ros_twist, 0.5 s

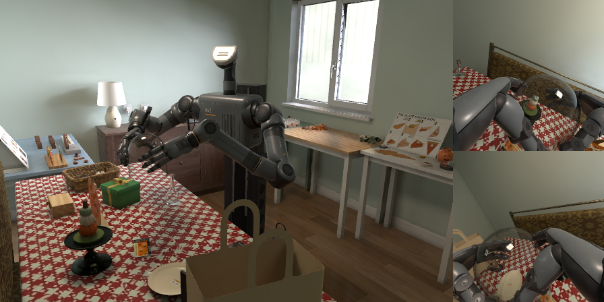R 591 -37 363, 15 80 -57, 98 -18 1, 96, tips 16 -21 118, 30 114 120, 6 109 124, -17 101 121. L 587 28 362, 16 -80 -57, -98 -20 0, 96, tips 17 20 118, 30 -119 117, 6 -114 122, -18 -105 121. Base. Camera 1426 886 715, -81 -53 -27, -55 84 1

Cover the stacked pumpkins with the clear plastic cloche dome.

right_twist: {linear: {x: 0.001, y: 0.001, z: 0.000}, angular: {x: 0.00, y: 0.00, z: 0.00}}
right_gripper: {position: 0.096}
right_thumb: {thumb_x: 0.000, thumb_y: 0.000, thumb_z: 0.000}
right_index: {index_x: 0.000, index_y: 0.000, index_z: 0.000}
right_middle: {middle_x: 0.000, middle_y: 0.000, middle_z: 0.000}
right_ring: {ring_x: 0.000, ring_y: 0.000, ring_z: 0.000}
left_twist: {linear: {x: -0.001, y: 0.001, z: 0.001}, angular: {x: 0.00, y: 0.00, z: 0.00}}
left_gripper: {position: 0.096}
left_thumb: {thumb_x: 0.000, thumb_y: 0.000, thumb_z: 0.000}
left_index: {index_x: -0.001, index_y: 0.000, index_z: 0.000}
left_middle: {middle_x: 0.000, middle_y: 0.000, middle_z: 0.000}
left_ring: {ring_x: 0.000, ring_y: 0.000, ring_z: 0.000}
cmd_vel: {linear: {x: 0.140, y: -0.011}, angular: {z: -0.324}}
